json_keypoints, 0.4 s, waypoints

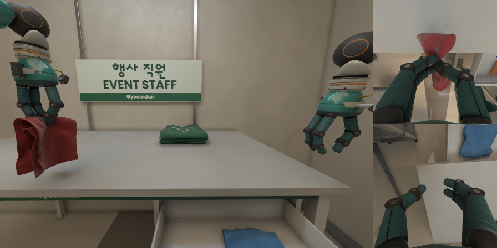R 520 -386 908, 10 0 -99, 1 100 0, 35, tips 0 -27 146, 12 25 147, -12 25 147. L 530 383 983, 1 0 -100, -5 -100 0, 0, tips 0 9 145, 12 -2 146, -12 -3 146. Base. Head 0 9. Camera 195 0 1020, 99 0 -15, 0 -100 0
{"right": {"points": [508.4, -386.4, 1027.3, 520.1, -413.9, 907.9, 520.6, -359.0, 907.9], "thumb": [0.0, -26.7, 145.7], "index": [11.5, 25.3, 146.8], "middle": [-11.5, 25.3, 147.0]}, "left": {"points": [528.8, 382.5, 1102.8, 529.5, 373.1, 982.8, 530.5, 393.1, 982.9], "thumb": [0.0, 8.6, 145.4], "index": [11.5, -1.8, 145.8], "middle": [-11.5, -3.3, 146.2]}, "base": [0.0, 0.0, 0.000], "head": [-0.001, 0.150]}

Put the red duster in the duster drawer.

{"right": {"points": [508.4, -386.4, 1027.3, 520.1, -414.0, 907.9, 520.6, -359.0, 907.9], "thumb": [0.0, -25.9, 145.6], "index": [11.5, 25.0, 146.7], "middle": [-11.5, 25.0, 146.9]}, "left": {"points": [525.0, 366.9, 1102.8, 525.5, 357.2, 982.8, 526.5, 377.1, 982.8], "thumb": [0.0, -17.7, 129.4], "index": [11.5, 17.0, 135.1], "middle": [-11.5, 16.6, 135.4]}, "head": [-0.003, 0.150]}
